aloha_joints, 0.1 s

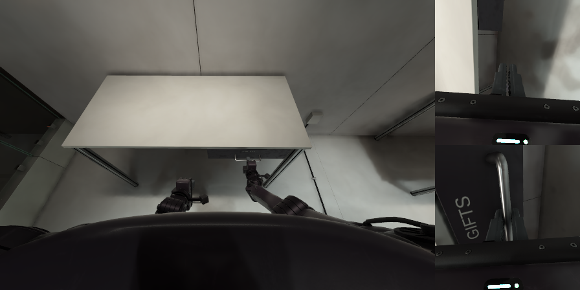R joints 17 1 -34 18 26 21 -55, 549 -196 771, 90 0 -44, -44 0 -90, 12. L joints -34 31 -40 127 35 -43 -78, 323 112 994, 63 -12 -76, -77 0 -64, 3. Torso joints 945. Base. Head 0 58. Camera 119 1 1642, 53 0 -85, 0 -100 0
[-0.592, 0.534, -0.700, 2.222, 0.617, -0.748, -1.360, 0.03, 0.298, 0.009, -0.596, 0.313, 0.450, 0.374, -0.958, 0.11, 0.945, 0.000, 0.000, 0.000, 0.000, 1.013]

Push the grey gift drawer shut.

[-0.588, 0.532, -0.699, 2.222, 0.615, -0.754, -1.359, 0.06, 0.344, -0.019, -0.547, 0.232, 0.419, 0.412, -0.992, 0.07, 0.944, 0.000, 0.000, 0.000, 0.000, 1.012]
